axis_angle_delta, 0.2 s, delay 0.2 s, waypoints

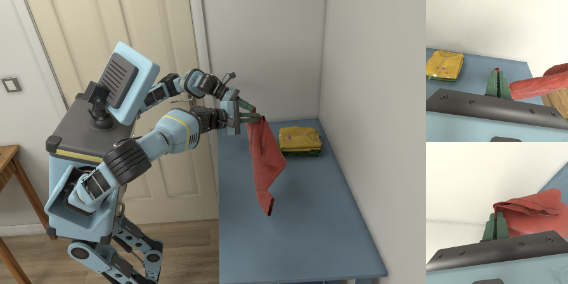R 625 -42 504, 89 37 -28, -2 -56 -83, 4. L 624 226 386, 83 -26 -49, -23 -96 13, 3. Base. Camera 556 -1100 1157, -7 82 -57, 99 0 -11

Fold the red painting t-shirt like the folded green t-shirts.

right position: 1.1 4.3 1.8; rotation: -0.96 -0.29 -0.05 9.7; gripper: 0.3
left position: -0.4 -1.2 -7.1; rotation: 0.19 -0.98 0.02 0.4; gripper: 0.6
base: 0.0 0.0 0.0
